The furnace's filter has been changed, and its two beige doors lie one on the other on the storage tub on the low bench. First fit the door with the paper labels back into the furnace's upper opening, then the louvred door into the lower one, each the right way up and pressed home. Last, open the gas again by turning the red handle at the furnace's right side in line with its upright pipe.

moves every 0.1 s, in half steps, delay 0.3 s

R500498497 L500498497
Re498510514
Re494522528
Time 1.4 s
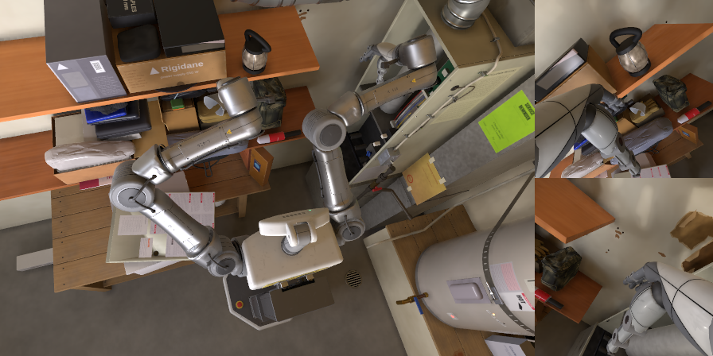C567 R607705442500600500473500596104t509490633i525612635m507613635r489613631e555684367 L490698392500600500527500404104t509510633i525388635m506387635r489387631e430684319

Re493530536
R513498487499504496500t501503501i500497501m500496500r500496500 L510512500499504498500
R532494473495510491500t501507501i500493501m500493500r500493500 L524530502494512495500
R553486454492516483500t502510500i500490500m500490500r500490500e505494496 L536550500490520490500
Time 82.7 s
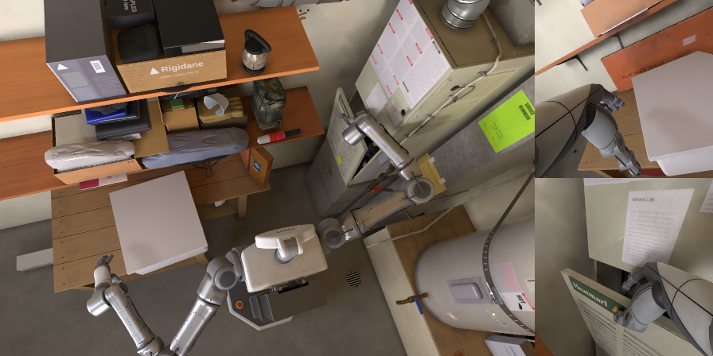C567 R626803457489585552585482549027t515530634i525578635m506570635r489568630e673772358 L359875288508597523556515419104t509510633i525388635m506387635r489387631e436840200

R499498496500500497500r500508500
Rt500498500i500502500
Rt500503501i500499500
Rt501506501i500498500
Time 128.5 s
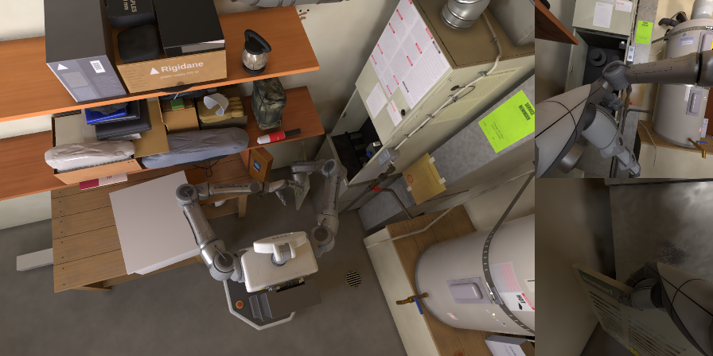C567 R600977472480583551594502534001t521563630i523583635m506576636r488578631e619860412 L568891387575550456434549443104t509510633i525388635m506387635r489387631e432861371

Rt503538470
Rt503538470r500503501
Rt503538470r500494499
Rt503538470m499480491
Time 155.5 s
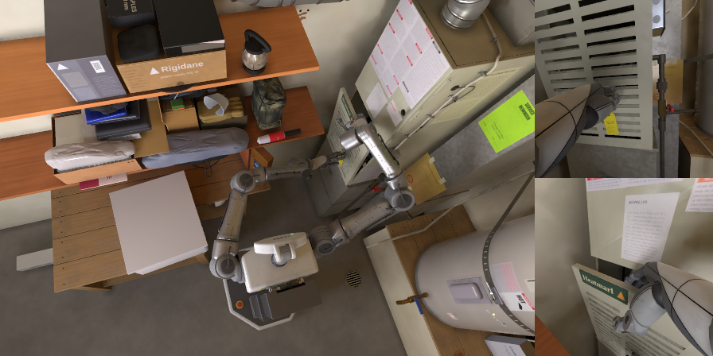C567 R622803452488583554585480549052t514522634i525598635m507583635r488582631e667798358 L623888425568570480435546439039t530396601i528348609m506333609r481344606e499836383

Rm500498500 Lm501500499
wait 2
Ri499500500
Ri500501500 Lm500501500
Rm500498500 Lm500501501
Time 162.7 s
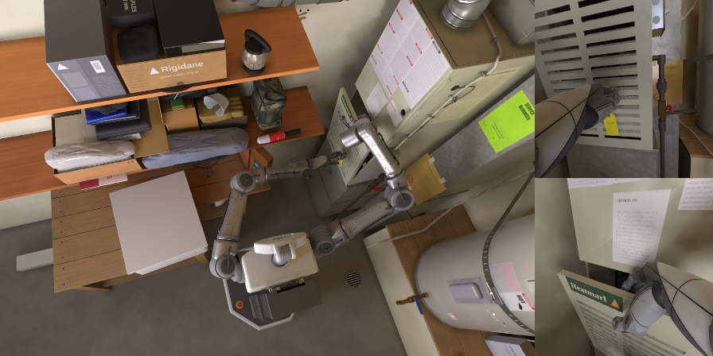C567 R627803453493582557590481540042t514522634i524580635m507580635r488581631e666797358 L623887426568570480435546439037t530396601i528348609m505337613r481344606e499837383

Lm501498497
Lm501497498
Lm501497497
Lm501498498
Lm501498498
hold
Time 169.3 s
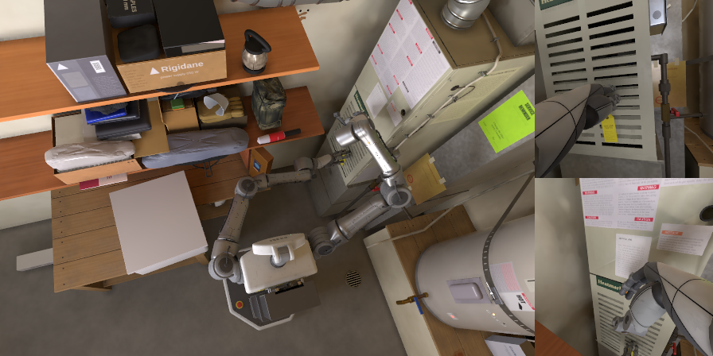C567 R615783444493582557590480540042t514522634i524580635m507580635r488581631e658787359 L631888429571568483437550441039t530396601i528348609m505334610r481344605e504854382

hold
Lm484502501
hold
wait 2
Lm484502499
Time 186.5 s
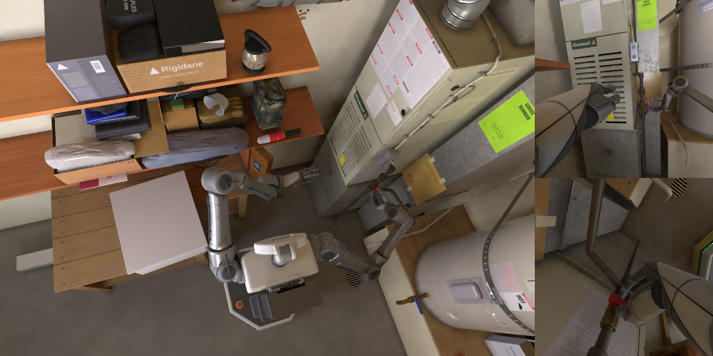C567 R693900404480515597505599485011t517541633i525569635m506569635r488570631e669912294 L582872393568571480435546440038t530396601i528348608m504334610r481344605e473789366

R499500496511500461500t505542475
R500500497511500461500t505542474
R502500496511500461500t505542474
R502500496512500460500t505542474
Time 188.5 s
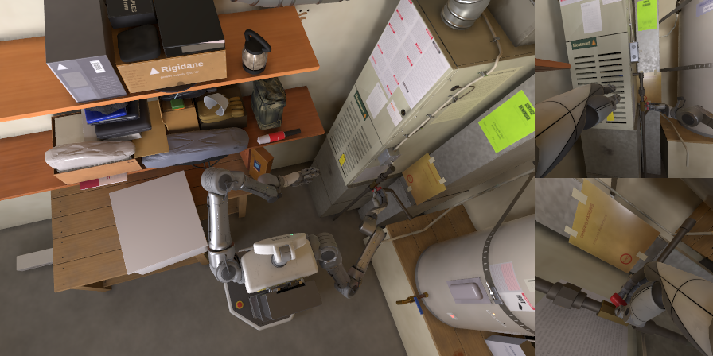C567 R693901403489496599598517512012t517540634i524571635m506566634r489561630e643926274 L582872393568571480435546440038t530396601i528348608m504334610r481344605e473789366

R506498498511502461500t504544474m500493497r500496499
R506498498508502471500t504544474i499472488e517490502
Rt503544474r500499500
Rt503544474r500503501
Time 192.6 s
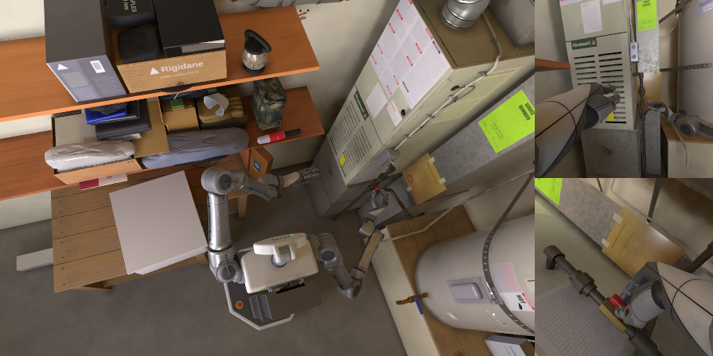C567 R693901403485489598596473511012t517539634i519568634m506565634r489564631e646924273 L582872393568571480435546440038t530396601i528348608m504334610r481344605e473789366

Rt500545474r500497499
Rt500545474r500501500
Rt500545474r500501500
Rt500545474r500499500
Rt499545474i502473488r500497499
Rt499545474
Rt499545474i501474489r500501500
R499496498t499545474i498476490
R499496498500500497500t499545474i494477491m500496498r500500501
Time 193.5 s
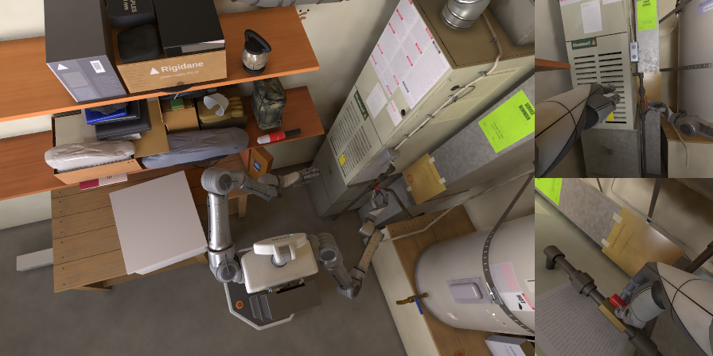C567 R693901403485489598596473511012t517538634i521568634m506565634r489562630e646924273 L582872393568571480435546440038t530396601i528348608m504334610r481344605e473789366

Rt499545474i491477491r500497499
Rt499544475i494475490r500498499
Rt499543475i495473489m500494498r500501500
R499498498500500500500t499543475r500499500
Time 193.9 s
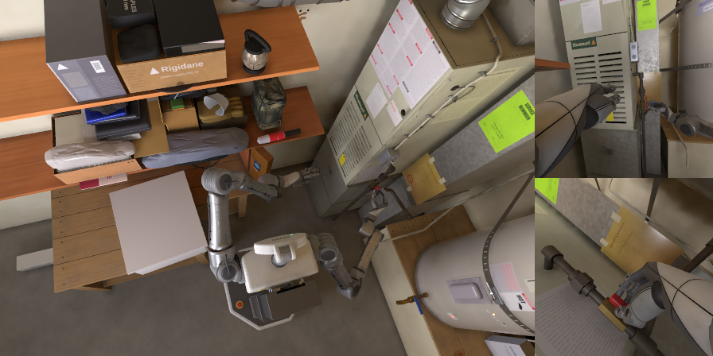C567 R693901403485489598596474512013t517539633i529571635m507566635r489563630e645924272 L582872393568571480434546440038t530396601i528348608m504334610r481344605e473789366

Rt499543475i494474489r500497499
Rt499543475r500497499
Rt499543475r500499499
Rt500535482i495478492m500495498
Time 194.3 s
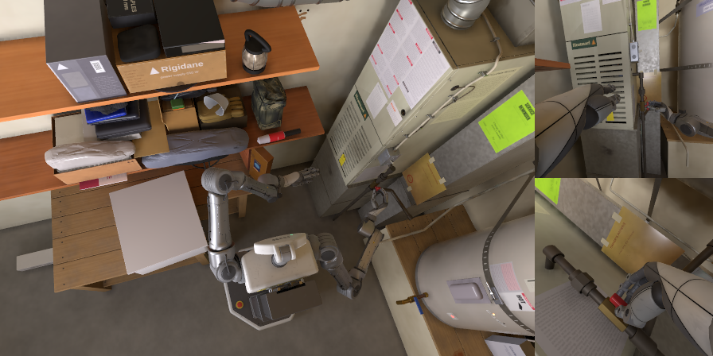C567 R692901403485489598596474512013t517540633i529571635m507566635r489563631e645924272 L582872393568571480435546440038t530396601i528348608m504334610r481344605e473789366

Rt498514495i498491498m500498500r500499500
Rt500499500i501500500m500501500r500500501
Ri501500500
Ri500501500r500501500
Rt500500499m500501500r500502499
Rt500499500i500502500m500503500r500503499
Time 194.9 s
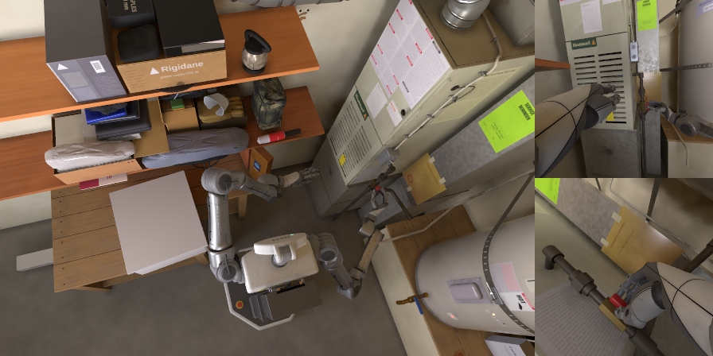C567 R692901403485489598596474512015t517538634i528572636m507567635r488563631e645924272 L582872393568571480435546440038t530396601i528348608m504334610r481344605e473789366

Rt499493500i500506499m500507500r500508500
Rt498486500i498509499m500509500r500512501
Rt498485500i498510500m500511500r500513501
Rt498487500i498509500m500511500r500512500
Rt498490500i499509500m500511500r500512500
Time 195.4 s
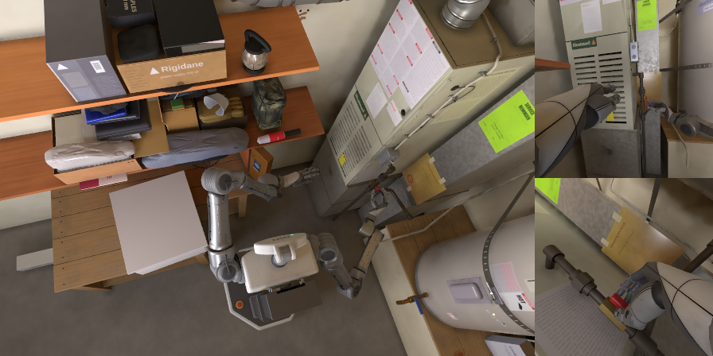C567 R692901403485489598596474512022t516535633i528576635m507571635r488567630e645924272 L582872393568571480435546440038t530396601i528348608m504334610r481344605e473789366

Rt498490500i499510500m500511500r500511500
Ri499507500m500506500r500508500
Ri499502500
Ri500499500
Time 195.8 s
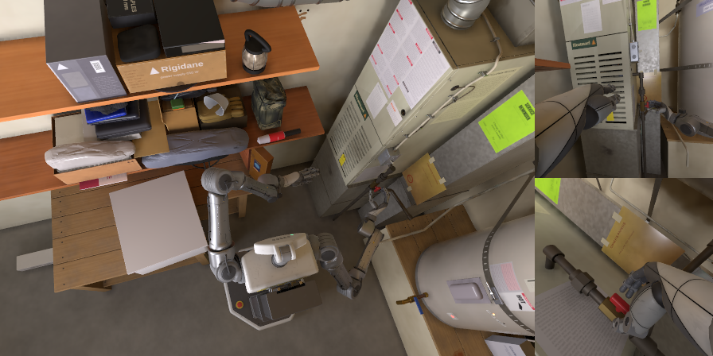C567 R692901403485489598596474512053t513518634i526588635m507586635r488584631e645924272 L582872393568571480435546440038t530396601i528348608m504334610r481344605e473789366

Ri500498500
Ri500497500
R499498496
R505498481502502499500
R512500463
R513502449
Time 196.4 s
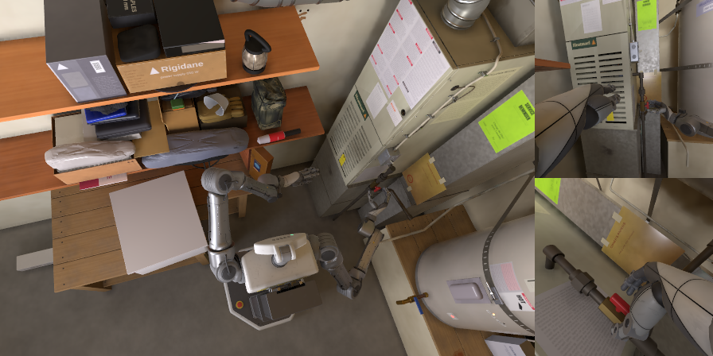C567 R692901403485489598596474512065t512511634i525593635m507592635r488592631e645924272 L582872393568571480435546440038t530396601i528348608m504334610r481344605e473789366

R509502443
R506504442
R506504442
R507504441
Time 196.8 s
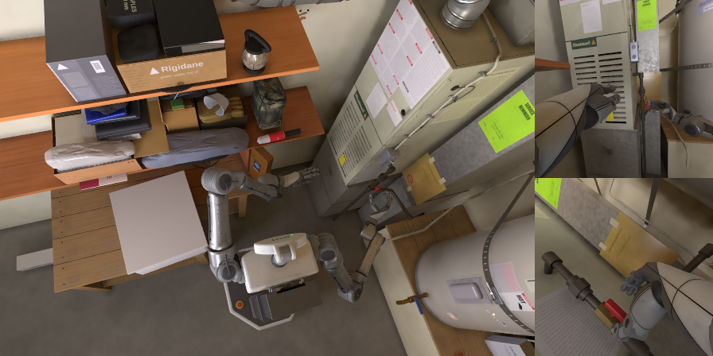C567 R695902397486489598596473511064t512511634i525591635m507592635r488592631e646920266 L582872393568571480434546440038t530396601i528348608m504334610r481344605e473789366

R509504443
R506504449
R504502459
R502500476
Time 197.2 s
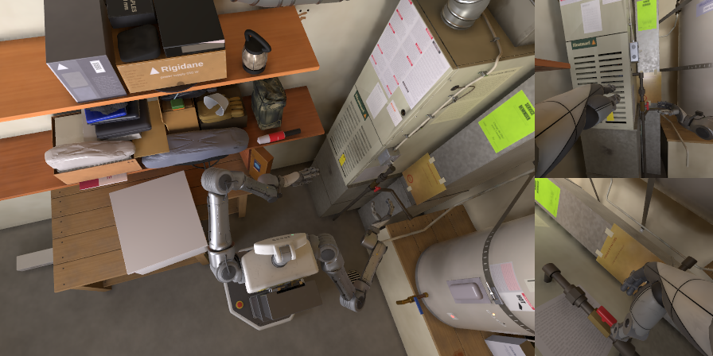C567 R696903385486489598596473511064t512511634i525591635m507592635r488592631e645912256 L582872393568571480435546440038t530396601i528348608m504334610r481344605e473789366

hold
hold
hold
hold
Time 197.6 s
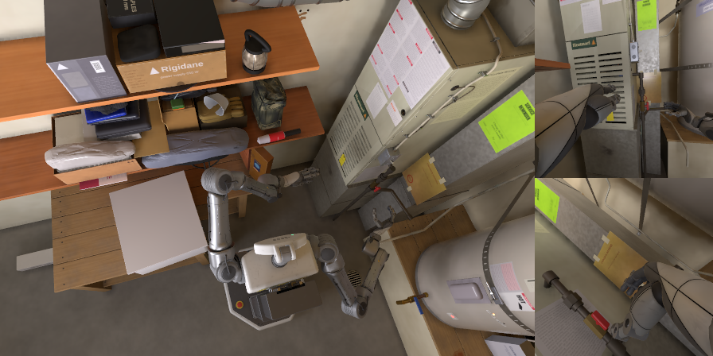C567 R697904376486489598596473511064t512511634i525591635m507592635r488592631e644906249 L582872393568571480435546440038t530396601i528348608m504334610r481344605e473789366

hold
hold
hold
hold
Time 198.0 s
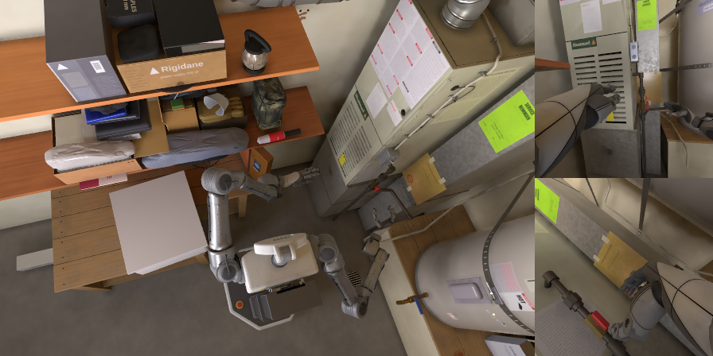C567 R697904376486489598596473511064t512511634i525591635m507592635r488592631e644906249 L582872393568571480435546440038t530396601i528348608m504334610r481344605e473789366

hold
hold
hold
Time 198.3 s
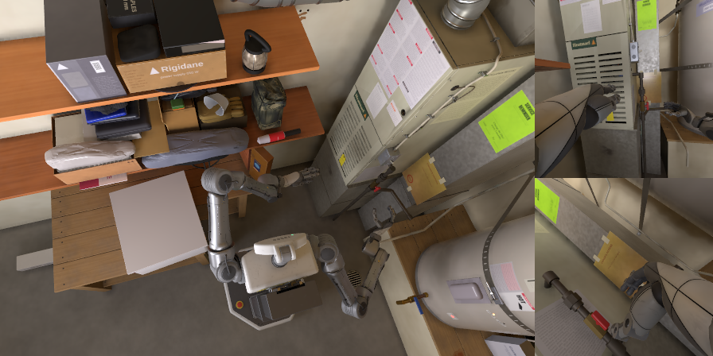C567 R697904376486489598596473511064t512511634i525591635m507592635r488592631e644906249 L582872393568571480435546440038t530396601i528348608m504334610r481344605e473789366

hold
hold
hold
hold
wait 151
done
